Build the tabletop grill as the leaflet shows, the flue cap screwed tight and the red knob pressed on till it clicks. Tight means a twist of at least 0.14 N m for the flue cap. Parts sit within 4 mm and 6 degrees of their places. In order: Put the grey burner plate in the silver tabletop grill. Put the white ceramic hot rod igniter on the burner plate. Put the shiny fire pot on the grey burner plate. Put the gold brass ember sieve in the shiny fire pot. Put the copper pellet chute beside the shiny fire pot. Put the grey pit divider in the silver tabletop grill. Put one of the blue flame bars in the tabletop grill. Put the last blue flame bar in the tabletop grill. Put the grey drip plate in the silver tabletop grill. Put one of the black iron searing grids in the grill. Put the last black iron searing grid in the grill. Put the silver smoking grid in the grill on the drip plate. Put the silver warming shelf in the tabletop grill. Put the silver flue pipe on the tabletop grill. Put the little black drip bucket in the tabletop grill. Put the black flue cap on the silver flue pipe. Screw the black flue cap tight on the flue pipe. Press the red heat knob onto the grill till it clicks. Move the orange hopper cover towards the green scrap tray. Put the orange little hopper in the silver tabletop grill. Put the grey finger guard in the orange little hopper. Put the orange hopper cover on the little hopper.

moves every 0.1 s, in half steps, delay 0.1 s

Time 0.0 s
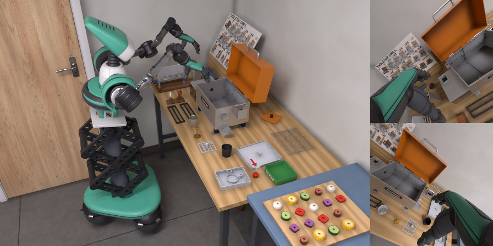C536 R512726644499600501595500530096t515488623i521606624m504606625r487607622l472604602e438706574 L504735748501600500405501470096t515512623i521394624m504394625r487393622l472396602e438743789

hold
R501498497
R505496484499506498500
R512494462499514498500e491510491
R517492437501522497500e485516488
R521490415500528496500e480522483
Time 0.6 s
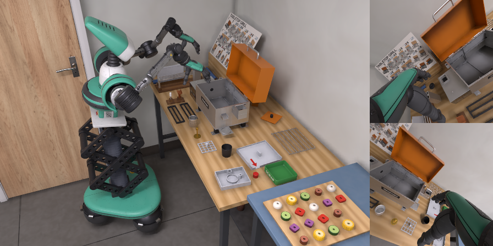C536 R514725638500600500597500524096t515488623i521606624m504606625r487607622l472604602e437708572 L504735748501600500405501470096t515512623i521394624m504394625r487393622l472396602e438744789

R521492398498532496500e479526482
R520496388498536496500e482530482
R516502385499540498500e484536482
R512508390500540500500e487536484
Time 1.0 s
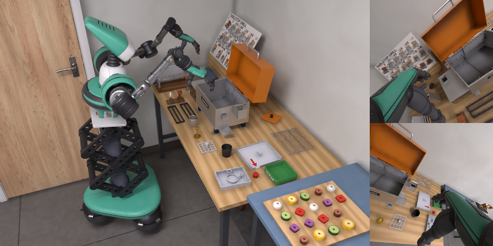C536 R518724620503600500600497504096t515488623i521606624m504606625r487607622l472604602e434713569 L504735748501600500405501470096t515512623i521394624m504394625r487393622l472396602e438744789

R510512398501536502500e491534487
R506516413499532503500e495530491
R504516430497526504500e499526494
R503514449497520504500e503520496
